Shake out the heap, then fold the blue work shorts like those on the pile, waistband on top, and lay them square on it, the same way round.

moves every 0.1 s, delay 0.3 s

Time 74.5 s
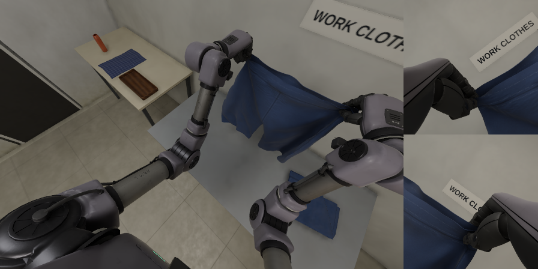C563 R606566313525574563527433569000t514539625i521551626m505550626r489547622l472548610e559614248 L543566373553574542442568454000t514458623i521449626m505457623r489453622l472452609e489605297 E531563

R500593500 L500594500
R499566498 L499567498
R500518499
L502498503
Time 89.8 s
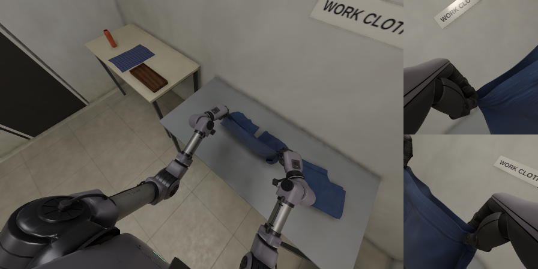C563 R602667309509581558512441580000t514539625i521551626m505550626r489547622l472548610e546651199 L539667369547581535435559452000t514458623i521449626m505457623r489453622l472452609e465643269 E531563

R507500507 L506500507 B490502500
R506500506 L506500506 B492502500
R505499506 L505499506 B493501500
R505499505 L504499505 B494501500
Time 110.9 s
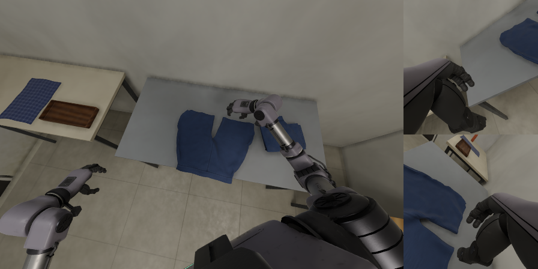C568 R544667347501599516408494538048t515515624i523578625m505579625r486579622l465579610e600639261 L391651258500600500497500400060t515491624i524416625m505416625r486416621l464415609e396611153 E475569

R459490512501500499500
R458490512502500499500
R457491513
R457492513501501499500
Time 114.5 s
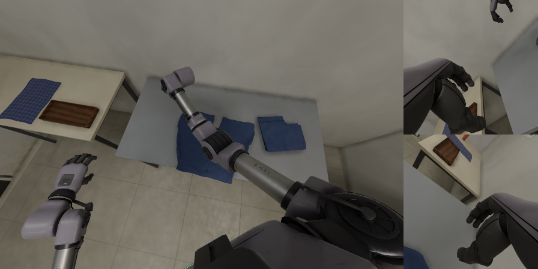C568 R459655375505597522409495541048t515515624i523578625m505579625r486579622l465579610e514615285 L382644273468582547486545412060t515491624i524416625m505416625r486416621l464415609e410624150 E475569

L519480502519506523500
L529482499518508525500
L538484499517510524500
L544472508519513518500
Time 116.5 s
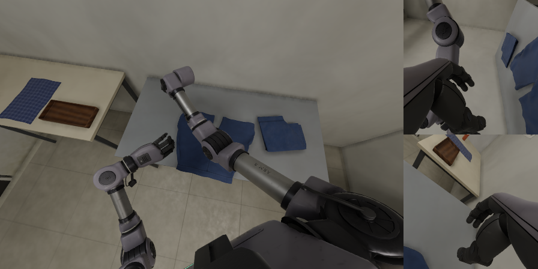C568 R459655375505597522409495541048t515515624i523578625m505579625r486579622l465579610e514615285 L460643294519571568405531494060t515491624i524416625m505416625r486416621l464415609e446650196 E475569

L497513498478495505500
L496510498481494505500
L497507498483494505500
L497505498486495504500
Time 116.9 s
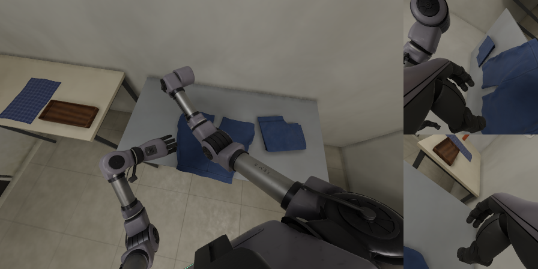C568 R459655375505597522409495541048t515515624i523578625m505579625r486579622l465579610e514615285 L459652292508592537404517479060t515491624i524416625m505416625r486416621l464415609e448649207 E475569

L498503498490496503500
L498502498493497502500
L499501499496498501500
hold
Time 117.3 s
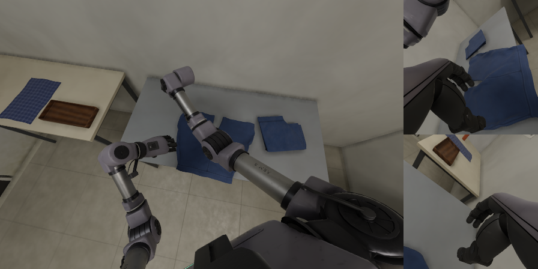C568 R459655375505597522409495541048t515515624i523578625m505579625r486579622l465579610e514615285 L458655290500598518405505469060t515491624i524416625m505416625r486416621l464415609e449647212 E475569

hold
hold
R500503500 L500503500
R500508500e501507499 L500508500e501506499
R500515500e500514500 L500514500e500513499
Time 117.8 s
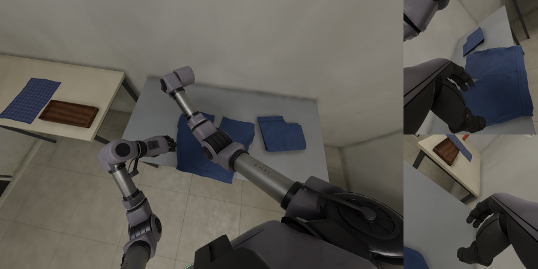C568 R459655375505597522409495541048t515515624i523578625m505579625r486579622l465579610e514615285 L457655290499599514406503467060t515491624i524416625m505416625r486416621l464415609e449647213 E475569

R501519500e500520500 L500519500e500519500
R500522500e500522500 L500523500e500522499
R500527500e501523499 L500527500e501523498
R500526500e501522499 L500525500e501522498
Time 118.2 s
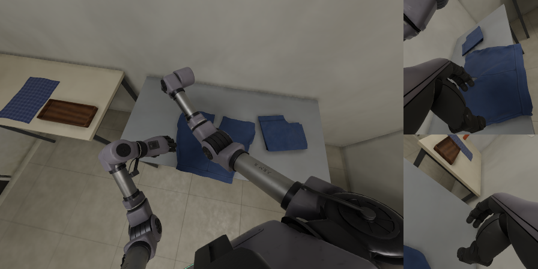C568 R459656375505597522409495541048t515515624i523578625m505579625r486579622l465579610e515615285 L457656290499599514406503467060t515491624i524416625m505416625r486416621l464415609e450647213 E475569

R500522500e500522499 L500522500e500521499
R500519500e500521499 L500520500e500521500
R500521500e500522500 L500521500e500521500
R500522500e500522500 L500522500e500521500
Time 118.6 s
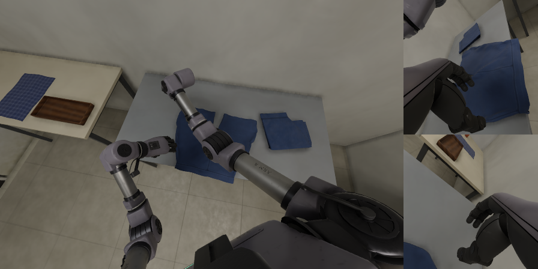C568 R459657375505597522409495541048t515515624i523578625m505579625r486579622l465579610e515615285 L457658290499599514406503467060t515491624i524416625m505416625r486416621l464415609e450647212 E475569

R500522500e500522500 L500522500e500521500
R500522500e500522500 L500521500e500521500
R500520500e500521500 L500519500e500521500
R500520500e500521500 L500520500e500521500
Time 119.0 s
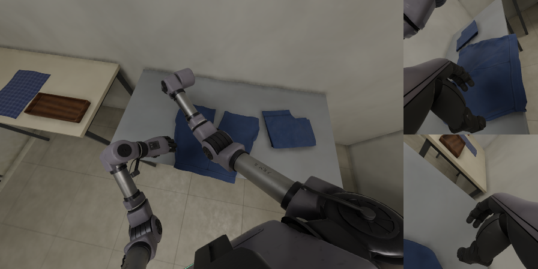C568 R459657375505597522409495541048t515515624i523578625m505579625r486579622l465579610e515615285 L457658290499599514406503467060t515491624i524416625m505416625r486416621l464415609e450648212 E475569

R500519501e500520500 L500520500e500520500
R500522500e500521500 L500522500e501521499
R500520500e500521500 L500520500e500520500
R500519500e500521500 L500519500e500520500
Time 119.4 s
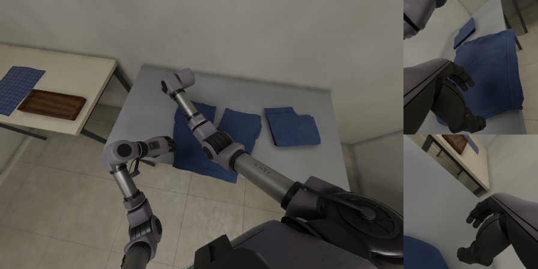C568 R459657375505597522409495541048t515515624i523578625m505579625r486579622l465579610e515615285 L457658290499599514406503467060t515491624i524416625m505416625r486416621l464415609e450648212 E475569

R499520500e500521500 L500520500e500521500
R500522500e500522499 L500522500e500521500
R500519500e500521500 L500519500e500520501
R500515500e500521500 L500515500e499520502
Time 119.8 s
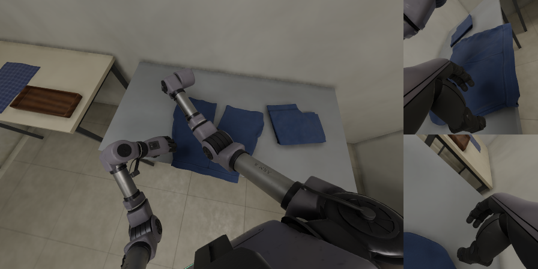C568 R459657375505597522409495541048t515515624i523578625m505579625r486579622l465579610e515615285 L457657290499599514406503467060t515491624i524416625m505416625r486416621l464415609e450647212 E475569

R500509500e499515500 L500509500e499514502
R500504500 L500504500
hold
hold
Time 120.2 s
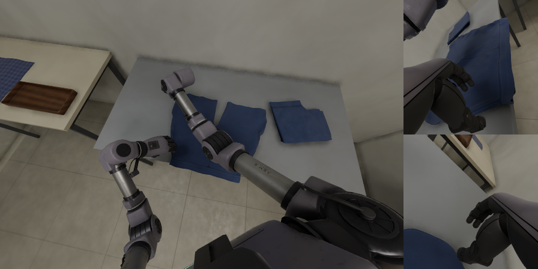C568 R459655375505597522409495541048t515515624i523578625m505579625r486579622l465579610e514615285 L457656290499599514406503467060t515491624i524416625m505416625r486416621l464415609e449647213 E475569

hold
hold
R501505502t500499500i500501500m500501500r500502500l500502500 L502505500t500497500i500502500m500501500r500501500l501502500
R502510503t500498500i500502500m500502500 L503510499r500504500l501504500
R503515504 L505515499t500491500i500504501m500502500
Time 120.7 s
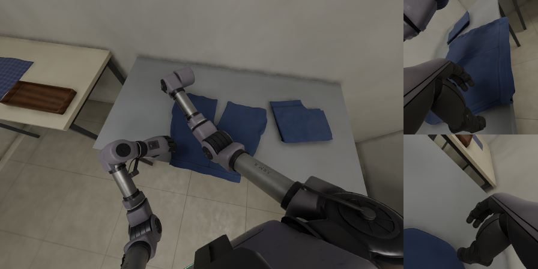C568 R459655375505597522409495541048t515515624i523578625m505579625r486579622l465579610e514615285 L457656290499599514406503467060t515491624i524416625m505416625r486416621l464415609e450647213 E475569

R503518504501500500500 L505517499t500498500i500502500r500501500
R503519504 L505519499t500498500i500502500r500501500
R502520503 L504520498t500502500m500502500
R501520503 L503520499
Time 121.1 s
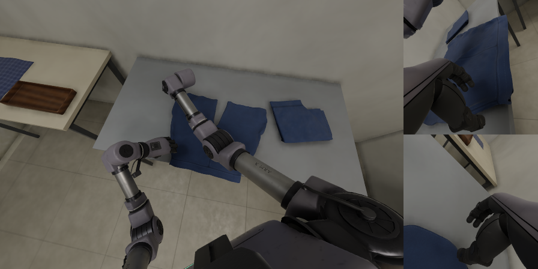C568 R460660376505597522409495541052t515513624i523580625m505580625r486580622l465580610e516615286 L459661290499599514406503467053t515486624i524419625m505417625r486419621l465419609e452648210 E475569

R501520502 L502520500
R501520501 L501519500
R501520500 L500519500
R500516500 L500516499
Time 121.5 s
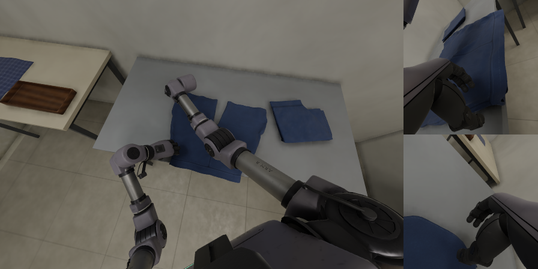C568 R461669378505597523409495541052t515513624i524580625m505580625r486580622l465580610e517614288 L460669289499599514406503467052t515486624i524420625m505419625r486419621l465419609e455650207 E475569

R499511500 L500511500
R499506500 L500506500
hold
L500502500
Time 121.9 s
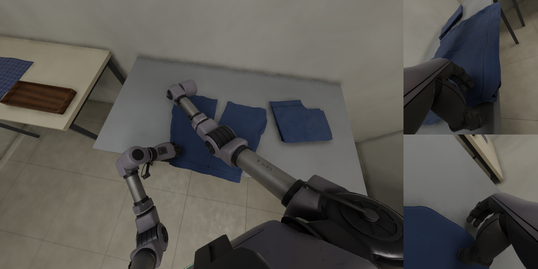C568 R461677378505597523409495541052t515513624i524580625m505580625r486580622l465580610e517612290 L461677289499599514406504467052t515486624i524420625m505419625r486419621l465419609e456650205 E475569

R501503498500499501500
Rt501501501
Rt501502501 Li500500501
hold
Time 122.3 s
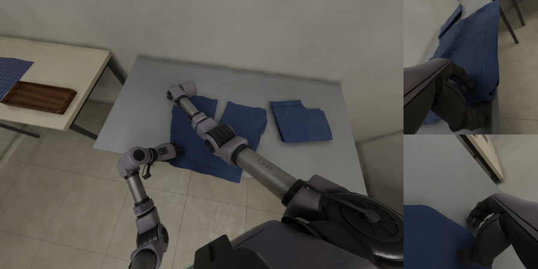C568 R461677378505597523409495541053t515512624i524580625m505580625r486580622l465580610e517612290 L461677289499599514406503467052t515486624i524420625m505419625r486419621l465419609e456650205 E475569

Rt501503500i500498500m500498500r500498500 Lt499499500i500502500m500502500r500502500l501503500
Rt501505500i500495500m500495500r500495500l501497500 Lt499495500i500505500m500505500r500505500l501506500
Rm500495500 Lm500505500l501506500
Rt500505500i500495500m500495500r500495500 Lt500495500i500505500m500505500r500505500l501506500
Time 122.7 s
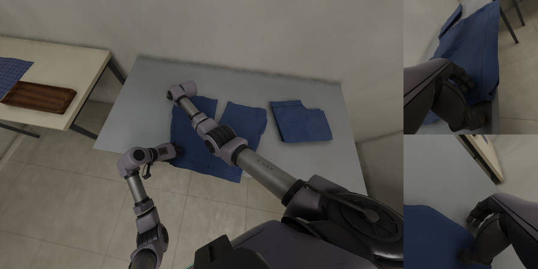C568 R461677378505597523409495540052t515513625i523580625m505580625r486580622l465580610e517612289 L461677289499599514406504467052t515487624i523420626m505420625r486420621l465420609e456650205 E475569

Rt501505500i500495500m500495500r500495500l501497500 Lt501496500i499505500m500505500r500505500l501505500
Rm500495500r500495500 Lt501496500i499505500m500505500r500505500l501505500
Rt501505500i500496500m500495500r500495500 Lt500496500i499506500m500505500r500505500l501505500
Rt501505500i500496500m500495500r500494500l501497499 Lt500496500i499506500m500505500r500505500l501505500
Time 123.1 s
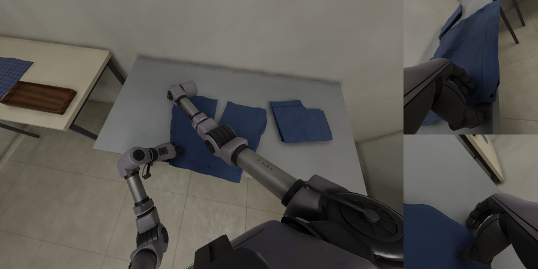C568 R461677378505597523409495540043t514516625i523574625m505574625r487574622l466577610e517612289 L461677290499599514406504467043t515482624i523424626m505426625r487426622l467427609e456650205 E475569

Rt501506500i500496500m500495500r500494500 Lt500496500i499506500m500505500r500505500l501505500
Rt501506500i500496500m500495500r501494500l501497500 Lt500496500i499507499m500505500r500505500l501504500
Rt501507500i500496500m500495500r501494500l501495500 Lt500496500i499507499m500505500r500505500l501504500
Rt501507500i500496500m500495500r501494500l501495500 Lt500496500i499507499m500505500r500505500l501504500
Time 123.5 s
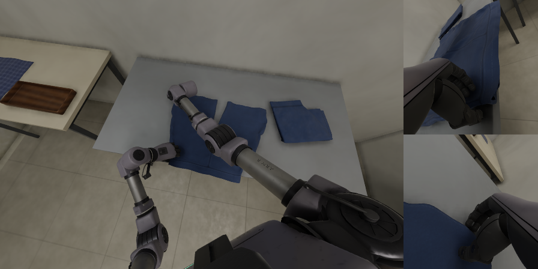C568 R461677378505597523409495540035t514518625i522569625m505568625r487567622l466573609e517612289 L461677290499599515406504467033t515478624i523427626m505432625r487432622l468433609e456650205 E475569

Rt501507500i500496500m500495500r501494500l501495500 Lt500495500m500505500r500505500l501504500
Rt501507500i500496500m500495500r501494500l501495500 Lt500495500i500505500m500505500r500505500l501504500
Rt501508499i500495500m500495500r501494500 Lt500495500i500505500m500505500r500505500l501504500
Rt501508499i500495500m500495500r501494500l501495500 Lt500495500i499505500m500505500r500505500l501504500
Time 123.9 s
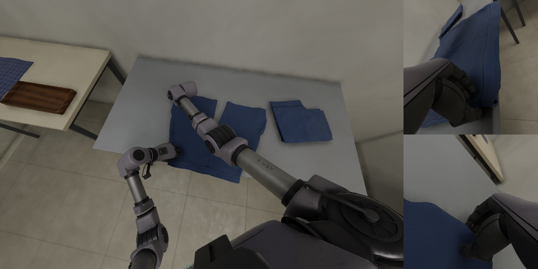C568 R461677378505597523409495540024t514523625i522564625m505562625r488560622l468568609e517612289 L461677290499599515406504467023t515474624i522433625m505438625r488438622l469438609e456650205 E475569

Rt501508499i500495500m500495500r501494499l501495500 Lt500495500i500502500m500505500r500505500l501504500
Ri500495500m500494500r501494499l501495500 Lt500495500m500506500r500505500l501505500
Rt501506500i500495500m500494500r500494500l501495500 Lt500495500m500506500r500505500l501505500
Rt501506500i499495500m500494500l501495500 Lt500495500m500506500r500505500l501505500
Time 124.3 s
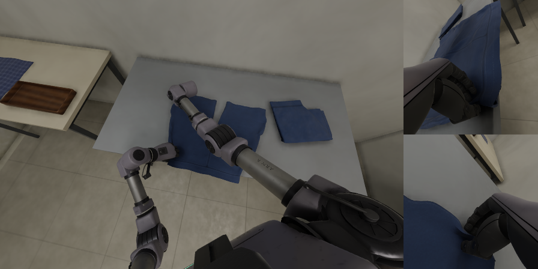C568 R461677378504597523409495540012t514530624i521559625m505556626r489552622l469562609e517612289 L461677290499599515406504467014t515468625i522434626m505444626r488444622l470443609e456650205 E475569

Rt501506500i499494500m500494500l501495500 Lt500494499m500506499r500505500l501505500
Rt501502499i499493499m500496499l501495500 Lt500494499m500505499r500505500
Rt501502499i499492498l501495500 Lt501494500
Rt502510498i500495498m500497498l501494500 Lm500503499
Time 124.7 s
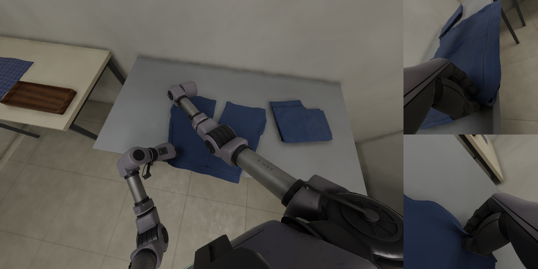C568 R461677378504597523409494540005t514532625i521554626m505550626r489547622l470556609e517612289 L461677290499599515406504467007t514463625i522434626m505449627r489450622l471449609e456650205 E475569

Rt502515497i500494498m500496498 Lt501493499
Rt502517496i500494498 Lt500492499m500503498
Lt501492498i500504499m500505498r500497500l500498500
Lt501488496i499507498m500507497
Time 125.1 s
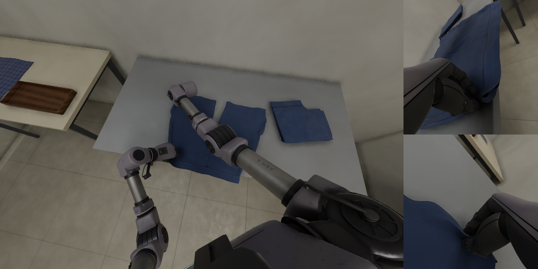C568 R461677378504597523409494540001t514533625i521551626m505548626r489546622l471550610e517612289 L461677290499599515406504467005t515461626i522434626m505449627r489453622l472451609e456650205 E475569

Rt502515496 Lt502486495i499509498r500499500l500499500
Lm500508496
hold
hold
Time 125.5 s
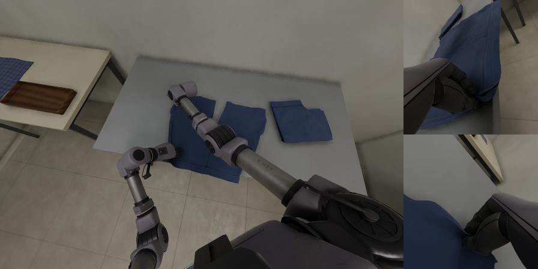C568 R461677378504597523409494540001t514534625i521551626m505548626r489546622l472549609e517612289 L461677290499599515406504467001t515460625i522440625m505449627r489451622l471450609e456650205 E475569

Rt503523492i499489495m500493496 Lt502479492i500506498m500510496
Rt504532487i499484493m500490495 Lt504469486i499511496m500513494
Rt505535484i499482491m500490494 Lt505467483i499512495m500514493
Lt505467483
Rm500489494
hold
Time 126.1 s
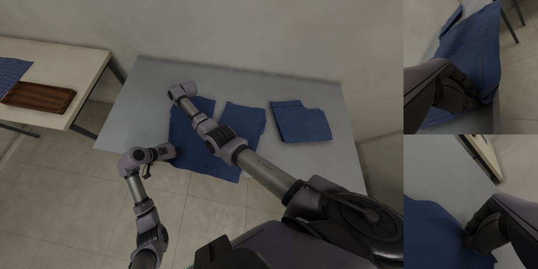C568 R461677378504597523409494540000t514535625i521551626m505549626r489547622l472549609e517612289 L461677290499599515406504467000t515458625i521443624m505448627r489452622l471450609e456650205 E475569

Li499511496
hold
R500503499
R501499498 L500500498
R502494498 L500498498
R503488498 L501495499
R505483498 L501492500
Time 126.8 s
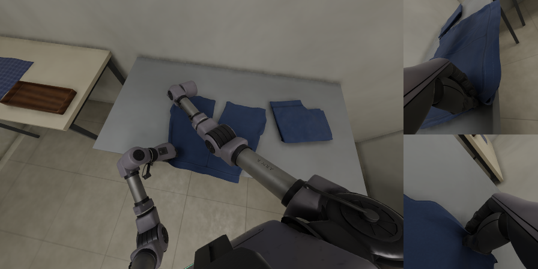C568 R461676378504597523409494540000t514536625i521551626m505550627r489547622l472549609e517613289 L461677290499599515406504467000t515457625i521443624m505448627r489452622l471450609e456650205 E475569

R506479498 L501490500
R507478497 L502490499
R508477497 L502489499501500500500
R509478497500500501500 L503489499
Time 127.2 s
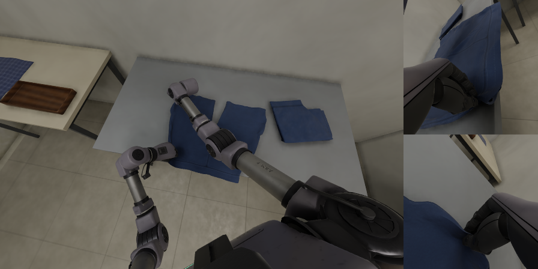C568 R463670377504597523409494540000t514536625i521551625m505550627r489547622l472549609e518617286 L461674289499599514406503467000t515456624i521443624m505448628r489452622l471450609e456650206 E475569

R510478497 L503490499502500501500
R511479496501500501500 L503490500
R512478496501499502500 L504490499502500501500
R513480495 L505490499502500501500
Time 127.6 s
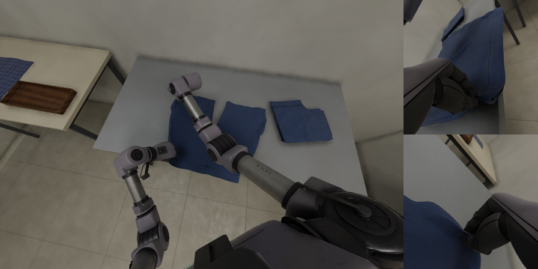C568 R467660375503597524409493540000t514536625i521551625m505550627r489547622l472549609e520621283 L462669289498599516406504467000t515456624i521443624m505448628r489452622l471450609e457650206 E475569

R514479496500500501500 L505490499502500501500
R514481496501500502500 L505491499502500501500
R515481495 L506491499502500501500
R516481494500499501500 L506491498502500500500
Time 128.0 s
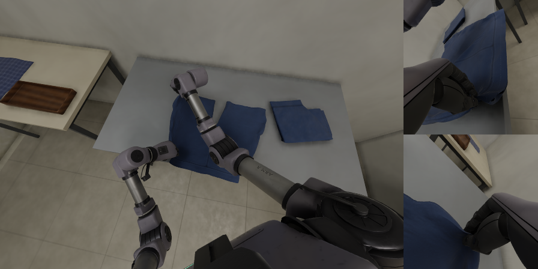C568 R472651373501597525409490540000t514536625i521551625m505550627r489547622l472549609e522624281 L464665289497598519405503467000t515456624i521443624m505448628r489452622l471450609e459650206 E475569

R515483495500499501500 L506492499502500500500
R514485496500500502500 L505492499502500501500
R512488497500500501500 L505494500
R508492498 L504496500501500500500
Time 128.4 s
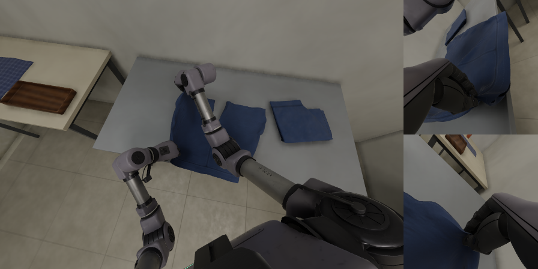C568 R479643371498596526409488538000t514537624i521551625m505550627r489547622l472549609e525627281 L466661288496597522405503467000t515456624i521443624m505448628r489452622l471450609e462650206 E475569

R503496499
hold
hold
hold
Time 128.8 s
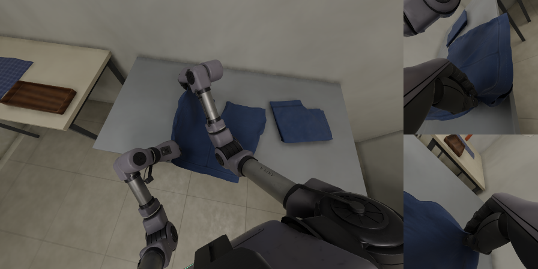C568 R482639370497596526409487538000t514537624i521551625m505550627r489547622l472549609e527628281 L468659288495597524405503468000t515456624i521443624m505448628r489452622l471450609e464650206 E475569

hold
hold
hold
B498499499
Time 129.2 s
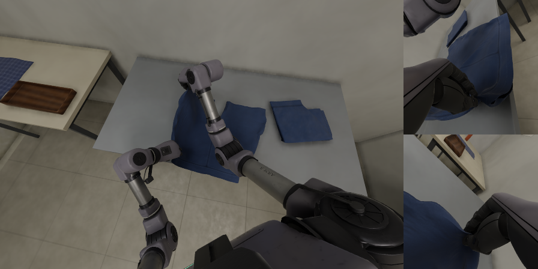C568 R482639370497596526409487538000t514537624i521551625m505550627r489547622l472549609e527628281 L468659288495597524405504468000t515456624i521443624m505448628r489452622l471450609e464650206 E475569

B492494495
B484485489
B474476482
R505501499500500500500 B466469477
B459463473
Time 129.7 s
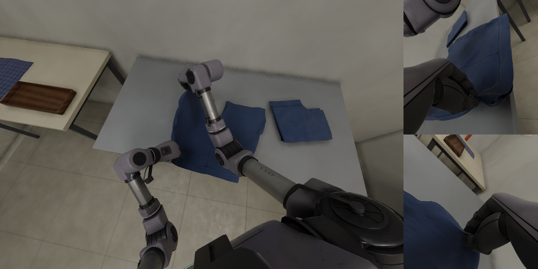C568 R482639370497596526409486538000t514537624i521551625m505550627r489547622l472549609e530628280 L468659288495597524405503468000t515456624i521443624m505448628r489452622l471450609e466650206 E475569

B455459471
B453458470
B454459470
B457462472
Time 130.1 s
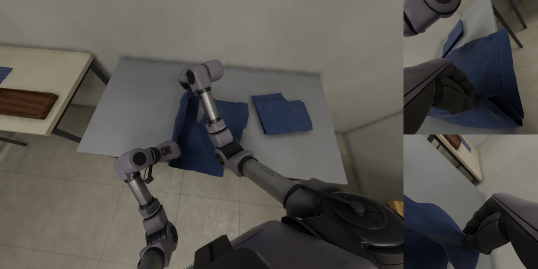C568 R482639370497596526409486538000t514537624i521551625m505550627r489547622l472549609e532628279 L468659288495597524405503468000t515456624i521443624m505448628r489452622l471450609e468650206 E475569

B461466474
B468472479
B477479485
B486487490
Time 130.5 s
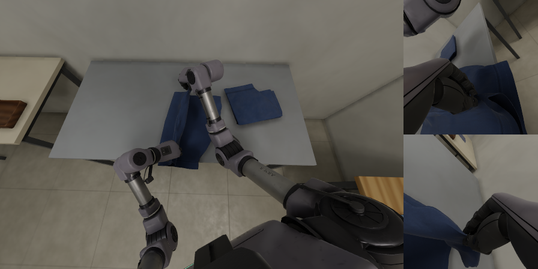C568 R482639370497596526409486538000t514537624i521551625m505550627r489547622l472549609e531628280 L468659288495597524405503468000t515456624i521443624m505448628r489452622l471450609e467650206 E475569

hold
hold
hold
hold
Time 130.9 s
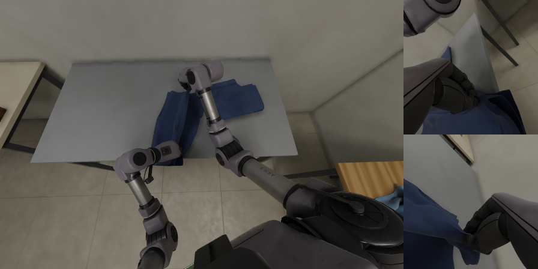C568 R483639370497596526409486538000t514537624i521551625m505550627r489547622l472549609e527628281 L468659288495597524405504468000t515456624i521443624m505448628r489452622l471450609e464650206 E475569

R502500500
hold
hold
hold
